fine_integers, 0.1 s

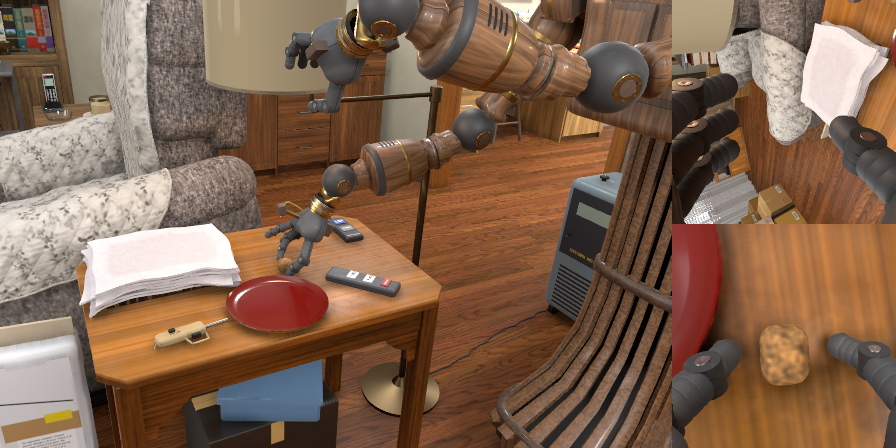R 656 -418 21, 50 -11 -86, -8 -99 8, 53, tips 0 -36 145, 23 102 129, 0 35 146, -23 103 129. L 725 -167 491, 5 -83 -56, -4 56 -83, 56, tips 0 38 145, 23 -36 147, 0 -36 147, -23 -36 147. Camera 1111 655 663, -43 -80 -42, -89 46 5
65629,-41795,2107,29330,-891,7877,5275,0,-3589,14488,2303,10230,12920,0,3456,14628,-2303,10279,12904,72519,-16671,49122,-892,27433,-14632,5607,0,3790,14512,2303,-3587,14667,0,-3587,14667,-2303,-3588,14667

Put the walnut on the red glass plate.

65541,-41826,1936,29324,-891,7818,4865,0,-3189,14488,2303,10219,12913,0,3056,14628,-2303,10286,12928,72541,-16694,49051,-899,27440,-14630,5625,0,3782,14510,2303,-3623,14671,0,-3623,14671,-2303,-3623,14671
